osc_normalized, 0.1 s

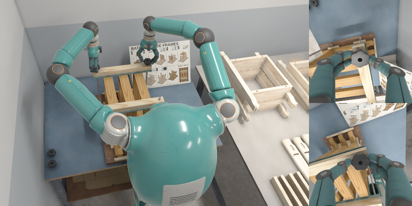R 521 -18 376, -1 1 -100, -25 -97 -1, 39, tips 0 -30 146, 12 26 146, -12 27 147. L 520 268 375, 0 0 -100, 97 -26 0, 39, tips 0 29 145, 12 -27 146, -12 -28 147. Base. Camera -586 288 1360, 62 -21 -76, -24 -97 7

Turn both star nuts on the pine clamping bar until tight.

[-0.002, 0.000, 0.000, -0.001, -0.006, 0.140, 0.29, 0.000, -0.006, 0.000, 0.000, 0.012, 0.000, 0.000, 0.011, 0.000, -0.001, -0.001, 0.003, 0.011, 0.000, 0.140, 0.27, 0.000, 0.012, 0.000, 0.000, -0.011, 0.000, 0.000, -0.011, 0.000, 0.000, 0.000, 0.000]
